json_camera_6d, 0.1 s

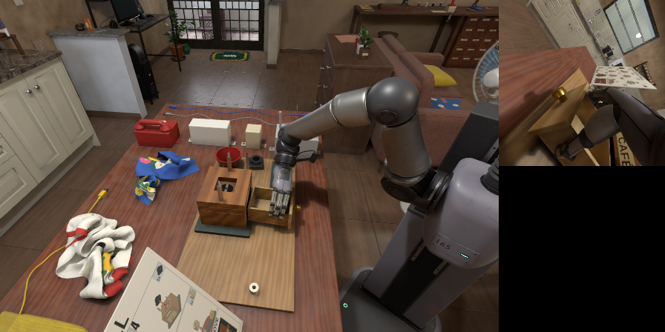R 89 113 757, -15 84 53, -15 51 -85, 81, tips 12 -11 102, 17 93 101, 3 87 106, -11 88 103. Base. Camera 1501, -1 -76 -65
{"arm": {"position": [0.089, 0.113, 0.757], "rotation": [0.978, 0.202, -0.052, -0.150, 0.508, -0.848], "gripper": 0.081, "thumb": [0.012, -0.011, 0.102], "index": [0.017, 0.093, 0.101], "middle": [0.003, 0.087, 0.106], "ring": [-0.011, 0.088, 0.103]}, "base": [0.000, 0.000, 0.000]}

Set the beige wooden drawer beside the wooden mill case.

{"arm": {"position": [0.085, 0.114, 0.758], "rotation": [0.976, 0.211, -0.058, -0.159, 0.505, -0.848], "gripper": 0.073, "thumb": [0.009, -0.002, 0.103], "index": [0.017, 0.086, 0.103], "middle": [0.004, 0.074, 0.107], "ring": [-0.010, 0.082, 0.104]}, "base": [0.000, 0.000, 0.000]}
